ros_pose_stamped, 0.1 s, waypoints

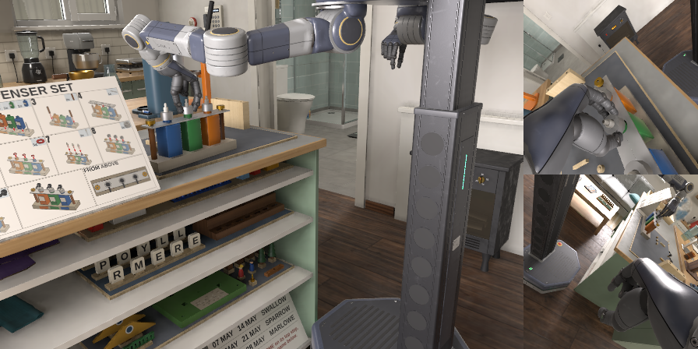R 271 -438 1094, 0 0 -100, -4 100 0, 18, tips 15 24 124, 15 70 126, 7 43 74, -10 40 66, -21 39 59. L 454 407 1038, 0 -1 -100, -1 100 -1, 25, tips 15 -26 124, 24 -66 126, 6 -66 125, -10 -43 56, -22 -42 51. Base. Camera -574 1143 1247, 67 -67 -32, -71 -70 -3
right_pose: {position: {x: 0.2709, y: -0.4381, z: 1.0938}, orientation: {x: 0.020, y: -1.000, z: -0.001, w: 0.001}}
right_gripper: {position: 0.0181}
right_thumb: {thumb_x: 0.0150, thumb_y: 0.0239, thumb_z: 0.1240}
right_index: {index_x: 0.0149, index_y: 0.0705, index_z: 0.1256}
right_middle: {middle_x: 0.0065, middle_y: 0.0434, middle_z: 0.0745}
right_ring: {ring_x: -0.0097, ring_y: 0.0399, ring_z: 0.0660}
right_little: {little_x: -0.0211, little_y: 0.0394, little_z: 0.0594}
left_pose: {position: {x: 0.4537, y: 0.4070, z: 1.0380}, orientation: {x: -0.003, y: 1.000, z: -0.004, w: 0.002}}
left_gripper: {position: 0.0254}
left_thumb: {thumb_x: 0.0150, thumb_y: -0.0258, thumb_z: 0.1240}
left_index: {index_x: 0.0236, index_y: -0.0661, index_z: 0.1256}
left_middle: {middle_x: 0.0064, middle_y: -0.0665, middle_z: 0.1251}
left_ring: {ring_x: -0.0100, ring_y: -0.0430, ring_z: 0.0559}
left_little: {little_x: -0.0217, little_y: -0.0416, little_z: 0.0507}
base: {forward: 0.0000, left: 0.0000, turn_left: 0.000}

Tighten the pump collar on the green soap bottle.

right_pose: {position: {x: 0.2698, y: -0.4387, z: 1.0938}, orientation: {x: 0.018, y: -1.000, z: -0.001, w: 0.001}}
right_gripper: {position: 0.0172}
right_index: {index_x: 0.0149, index_y: 0.0709, index_z: 0.1260}
right_middle: {middle_x: 0.0065, middle_y: 0.0434, middle_z: 0.0746}
right_ring: {ring_x: -0.0097, ring_y: 0.0408, ring_z: 0.0661}
right_little: {little_x: -0.0218, little_y: 0.0391, little_z: 0.0595}
left_pose: {position: {x: 0.4531, y: 0.4076, z: 1.0378}, orientation: {x: -0.001, y: 1.000, z: -0.001, w: 0.001}}
left_gripper: {position: 0.0102}
left_thumb: {thumb_x: 0.0140, thumb_y: -0.0368, thumb_z: 0.1210}
left_index: {index_x: 0.0226, index_y: -0.0601, index_z: 0.1236}
left_middle: {middle_x: 0.0064, middle_y: -0.0612, middle_z: 0.1231}
left_ring: {ring_x: -0.0101, ring_y: -0.0432, ring_z: 0.0557}
left_little: {little_x: -0.0210, little_y: -0.0408, little_z: 0.0513}
base: {forward: -0.0005, left: 0.0001, turn_left: 0.000}
